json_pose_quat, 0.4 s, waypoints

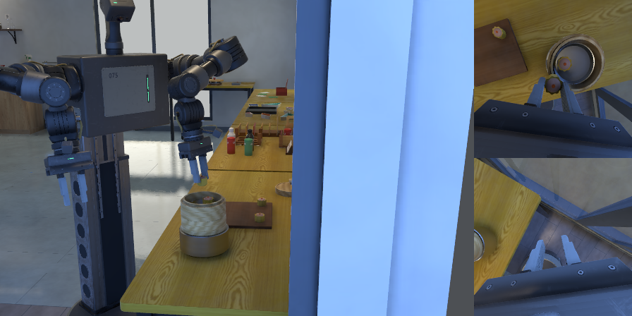R 462 -401 968, 29 -5 -95, -17 -99 0, 34. L 508 -4 950, 19 4 -98, 18 -98 -1, 31. Camera 1577 -948 1382, -67 70 -25, 72 69 0
{"right": {"position": [0.462, -0.401, 0.968], "rotation": [0.014, 0.985, -0.085, 0.151], "gripper": 0.034}, "left": {"position": [0.508, -0.004, 0.950], "rotation": [0.013, -0.992, -0.087, -0.095], "gripper": 0.031}}

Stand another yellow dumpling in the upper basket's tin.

{"right": {"position": [0.461, -0.401, 0.968], "rotation": [0.014, 0.985, -0.086, 0.151]}, "left": {"position": [0.528, -0.050, 0.949], "rotation": [0.011, -0.989, -0.112, -0.095]}}
